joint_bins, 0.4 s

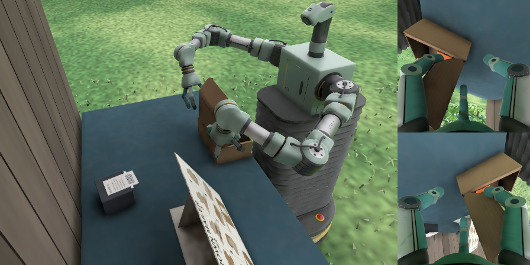R joints 105 45 -100 94 -83 85 76, 511 -161 136, -6 46 -89, -54 73 41, 85, tips 0 -50 147, 44 25 147, -43 25 147. L joints 81 39 -62 91 -115 115 68, 520 146 135, -8 -45 -89, 58 70 -41, 85, tips 0 50 146, 44 -25 147, -43 -25 146. Torso joints 256. Base. Camera 858 941 853, -24 -76 -61, -94 33 -3

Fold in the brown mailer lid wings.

165 129 118 129 114 173 84 153 128 128 128 128 128 127 128 128 128 145 120 108 89 118 129 87 152 128 128 128 128 128 128 128 129 128 128 128 128 128
